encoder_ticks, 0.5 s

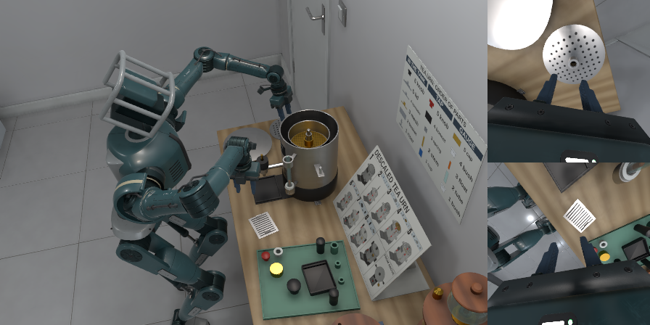R joints 128 29 -115 118 -62 72 -3, 359 -85 203, 0 0 -100, 98 -18 0, 43. L joints 102 66 -113 84 99 -69 -15, 510 425 89, 15 -8 -98, 51 86 1, 44. Torso joints 333. Base. Camera 518 -1146 1432, -10 69 -71, 99 2 -11
3509,2375,734,3386,1346,2863,2011,43,3213,2802,758,3006,3169,1264,1880,44,333,0,0,2048

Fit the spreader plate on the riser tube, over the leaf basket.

3527,2455,714,3453,1320,2872,2002,43,3182,2799,728,2992,3170,1323,1868,44,333,0,0,2048
